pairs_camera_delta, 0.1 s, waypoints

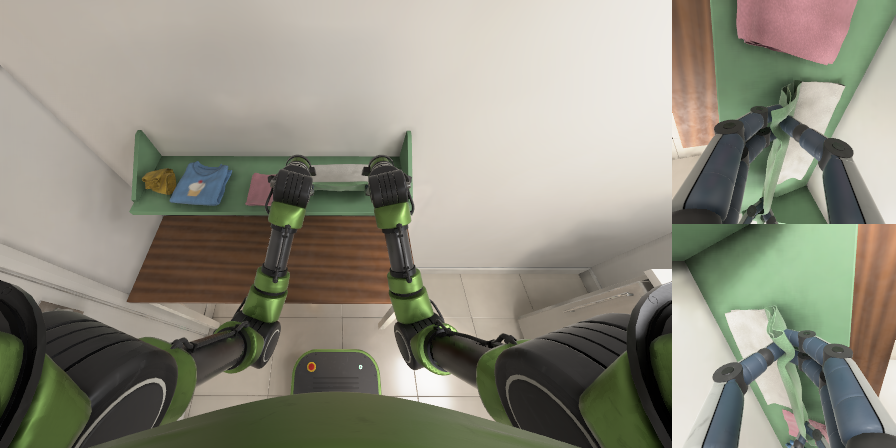R 109 -120 771, -5 11 99, -12 99 -12, 0, tips 0 -6 145, 12 6 147, -12 5 148. L -89 -120 772, 5 11 99, -11 -99 12, 0, tips 0 4 145, 12 -8 148, -12 -5 148. Base. Camera 1833, 0 -52 -85

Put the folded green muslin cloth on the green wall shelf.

R: position x=+0 y=+8 z=+2 rotation rx=+0.8 ry=+0.0 rz=+0.0 thumb thumb_x=+0 thumb_y=+22 thumb_z=-13 index index_x=+0 index_y=-19 index_z=-10 middle middle_x=+0 middle_y=-21 middle_z=-11 | L: position x=+0 y=+8 z=+2 rotation rx=+0.8 ry=+0.0 rz=+0.0 thumb thumb_x=+0 thumb_y=-22 thumb_z=-13 index index_x=+0 index_y=+22 index_z=-11 middle middle_x=+0 middle_y=+22 middle_z=-12 | base forward=+0 left=+1 turn_left=+0.0
